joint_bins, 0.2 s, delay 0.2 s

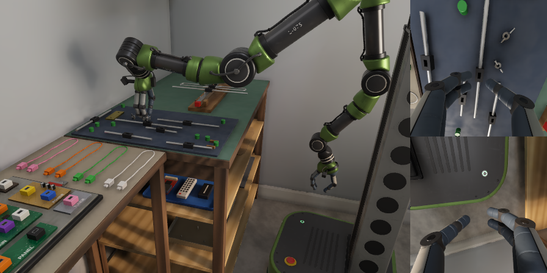R joints 0 -22 57 0 -68 0, 102 -221 415, 12 0 -99, 99 0 12, 30, tips 0 -24 146, 12 23 147, -12 23 147. L joints 11 43 57 41 -99 94, 709 269 859, 0 0 -100, 14 -99 0, 24, tips 0 21 146, 12 -20 147, -12 -20 147. Torso joints 566. Base. Camera 58 1133 1260, 39 -82 -42, -90 -43 0

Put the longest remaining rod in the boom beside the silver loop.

128 128 128 128 128 128 61 128 128 128 128 128 128 128 128 128 128 128 126 128 130 127 48 128 128 128 128 128 128 128 128 128 128 128 128 128
